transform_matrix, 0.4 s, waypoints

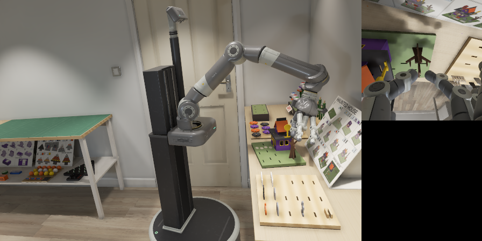R 613 -36 141, -29 -23 -93, 41 -91 10, 13, tips 0 -20 175, 30 112 167, 0 16 178, -30 114 166. Base. Camera 685 -1289 649, -45 84 -31, 89 43 -12
matrix: 0.865 0.412 -0.287 0.613 0.354 -0.906 -0.232 -0.036 -0.355 0.099 -0.930 0.141; gripper: 0.013; thumb: 0.000 -0.020 0.175; index: 0.030 0.112 0.167; middle: 0.000 0.016 0.178; ring: -0.030 0.114 0.166
base: 0.000 0.000 0.000

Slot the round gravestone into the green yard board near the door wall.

matrix: 0.864 0.412 -0.289 0.620 0.354 -0.906 -0.232 -0.032 -0.357 0.099 -0.929 0.159; index: 0.030 0.124 0.158; middle: 0.000 0.017 0.178; ring: -0.030 0.124 0.158
